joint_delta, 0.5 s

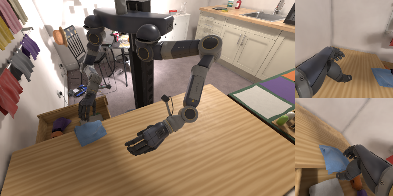R joints 58 30 -116 113 -19 -48 51, 430 26 825, 41 22 -88, 77 43 47, 68, tips 15 6 124, 21 88 125, 4 89 125, -12 89 121, -27 89 109. L joints 96 97 -125 89 24 42 102, 453 397 951, 35 -70 -62, -92 -13 -37, 69, tips 15 -5 125, 21 -89 125, 4 -89 126, -13 -90 122, -27 -88 110. Torso joints 530. Base. Camera 660 625 1449, -59 -44 -67, -58 82 -3

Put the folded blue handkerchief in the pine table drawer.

R318592703487780401361499t500500500i500499500m500500500r500500500l500501500 L500500500500500500500501t500500500i500500500m500500500r500500500l499497499 B500500500
